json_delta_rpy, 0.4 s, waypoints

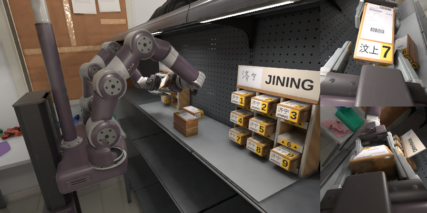R 430 47 247, -10 98 -18, 55 20 81, 73. L 447 111 219, 34 -94 1, -54 -21 -81, 91. Base. Camera 15 -787 423, 38 87 -31, 91 -42 -6

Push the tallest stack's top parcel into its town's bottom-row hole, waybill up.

{"right": {"position": {"x": 0.0, "y": 0.2, "z": 0.2}, "rotation": {"roll": 0.1, "pitch": 0.0, "yaw": 0.0}, "grip": 0.74}, "left": {"position": {"x": 0.2, "y": -0.8, "z": -0.2}, "rotation": {"roll": 0.0, "pitch": 0.0, "yaw": 0.1}, "grip": 0.75}, "base": {"forward": 0.0, "left": 0.1, "turn_left": 0.0}}
